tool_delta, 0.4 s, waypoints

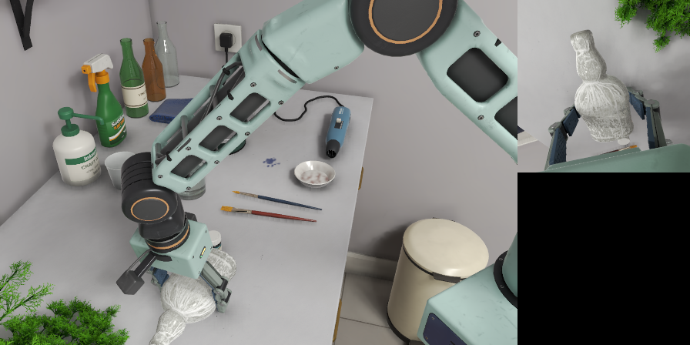R -108 636 539, 9 97 24, -94 1 35, 93. Camera 659, 0 58 81, 100 0 0

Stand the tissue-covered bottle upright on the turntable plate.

R473505450502508508490
